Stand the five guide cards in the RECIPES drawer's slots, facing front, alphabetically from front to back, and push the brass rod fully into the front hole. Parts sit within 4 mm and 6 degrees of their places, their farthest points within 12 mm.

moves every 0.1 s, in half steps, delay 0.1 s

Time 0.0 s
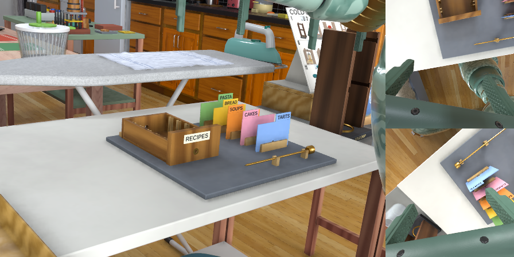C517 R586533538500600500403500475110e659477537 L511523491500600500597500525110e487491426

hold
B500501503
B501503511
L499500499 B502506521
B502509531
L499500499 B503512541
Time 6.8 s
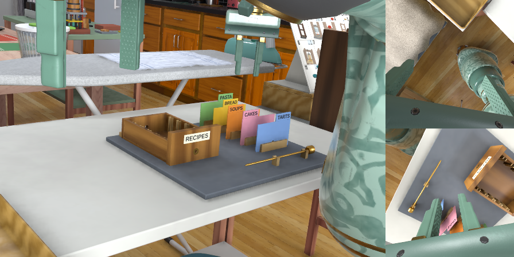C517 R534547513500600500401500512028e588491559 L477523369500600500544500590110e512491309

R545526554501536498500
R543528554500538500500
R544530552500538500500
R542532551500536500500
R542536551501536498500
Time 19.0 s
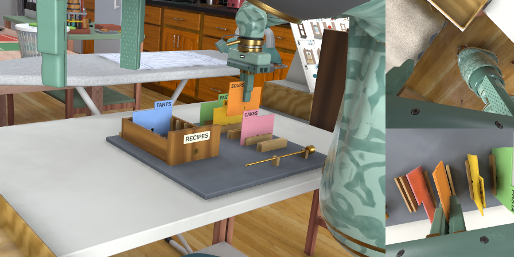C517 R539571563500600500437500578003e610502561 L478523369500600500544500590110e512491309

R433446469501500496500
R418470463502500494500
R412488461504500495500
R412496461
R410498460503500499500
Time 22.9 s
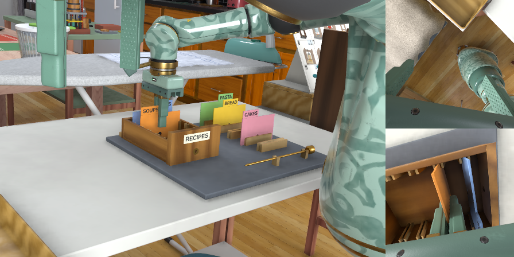C517 R487588540501600500438501578006e557515540 L478523369500600500544500590110e512491309

R500496500
R500484500
R500468500
R504444501
R508424507501500498517
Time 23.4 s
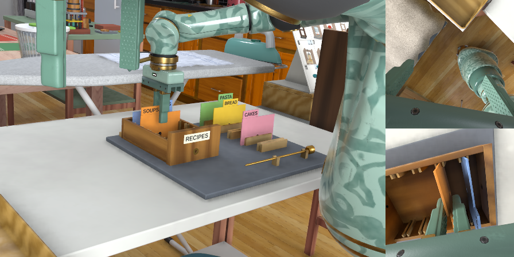C517 R487583540501600500438501578011e557513541 L477523369500600500544500590110e512491309

R527430530
R547448555498500499500
R562474572
R568498579
R567506580500500500500
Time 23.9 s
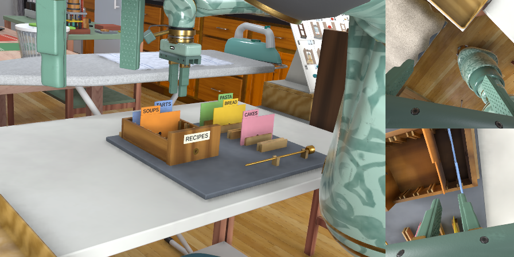C517 R498570553501600499438501578028e567504550 L478523369500600500544500590110e512491309

R567506580
R569506581500500500500
R569506581
R565506575
R557504568500500500500
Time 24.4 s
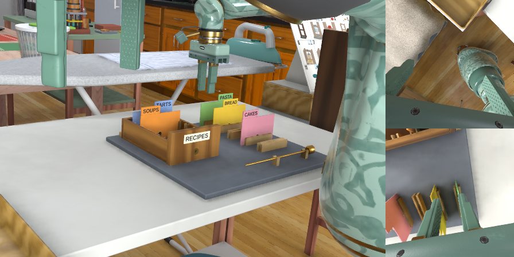C517 R517572575501600499438501578028e584503558 L478523369500600500544500590110e512491309

R541502549
R525502529
R512500513
hold
R500498500
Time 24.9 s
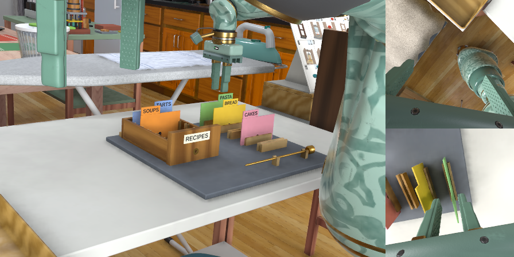C517 R525573585501600499438501578028e590503559 L478523369500600500544500590110e512491309

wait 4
R499498497
hold
hold
hold
R502508501
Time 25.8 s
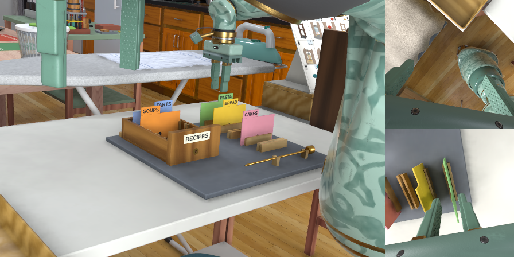C517 R525572585501600499438501578028e590503559 L478523369500600500544500590110e512491309

R502520501500500500494
R500536500
R499550502501500503500
R500554500
R500548500
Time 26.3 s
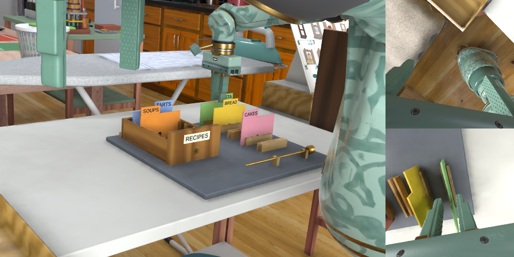C517 R525582585500600499438501578022e589507559 L477523369500600500544500590110e512491309

R500536500
R500526500
R500512500
R503502499
hold
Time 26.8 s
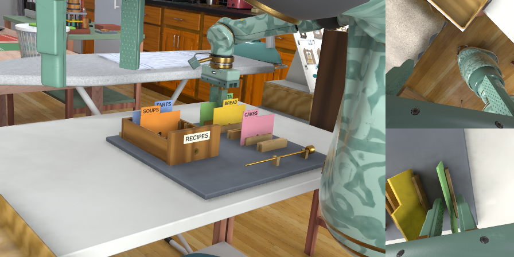C517 R524589585500600500438500578022e587511557 L477523369500600500544500590110e512491309

R502498501500500500478
hold
hold
hold
R500498500
R500488500
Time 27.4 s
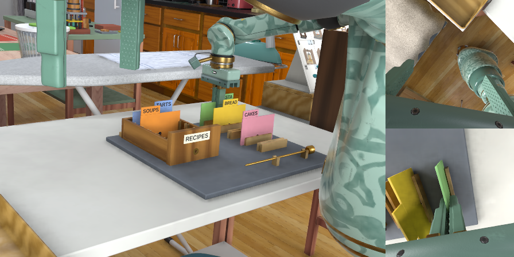C517 R525589585500600500438500578003e588511558 L478523369500600500544500590110e512491309

R501472498
R501448498
R499426497
R494414489
R484412474
